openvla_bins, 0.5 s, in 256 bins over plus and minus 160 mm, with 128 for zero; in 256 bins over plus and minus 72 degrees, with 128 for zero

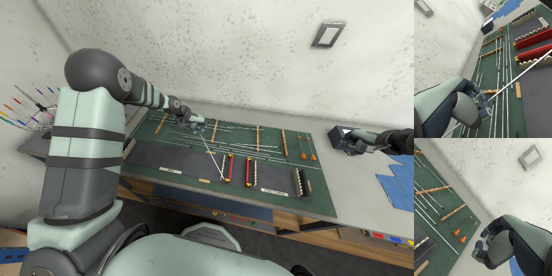R 481 40 485, -1 61 79, 21 -77 60, 3, tips 15 28 90, 15 51 92, 5 37 62, -9 34 56. L -37 -28 668, 5 72 70, -87 37 -32, 0, tips 15 -32 90, 17 -44 92, 5 -37 59, -8 -34 52. Base. Head 12 52. Camera 627, 0 -62 -79

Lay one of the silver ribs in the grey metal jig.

128 128 128 128 128 128 9 128 128 128 128 128 128 128 128 128 128 128 128 100 151 112 128 164 172 0 128 128 128 128 128 128 128 128 128 128 128 128 128 128 128 128 128
